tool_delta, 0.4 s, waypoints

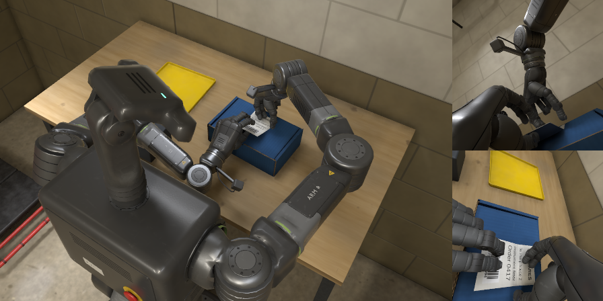R 124 912 882, 10 98 -20, -42 22 88, 44, tips 15 17 124, 24 76 126, 6 76 125, -10 40 66, -21 39 59. L 65 895 836, 53 41 74, -17 91 -38, 19, tips 15 -28 124, 24 -62 125, 7 -63 126, -10 -40 66, -21 -40 59. Base. Camera 1870, 0 77 64, 100 0 0

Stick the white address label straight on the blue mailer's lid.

R500500508502500500509t500500501i501511501m500506502r500500500l499500500 L499511466500500500495t501495500i500500500m500500500r500500501l500500500 B500500500
